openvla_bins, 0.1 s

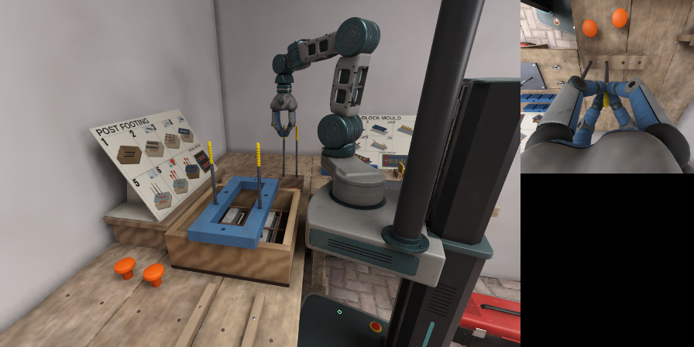R 100 -172 985, 3 93 38, -53 -30 79, 3, tips 0 -13 156, 11 0 157, 0 9 157, -10 0 157. Base. Camera 470, -3 -93 -37

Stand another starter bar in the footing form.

128 119 124 128 128 128 0 128 128 128 128 128 128 128 128 128 128 128 128 128 128 128
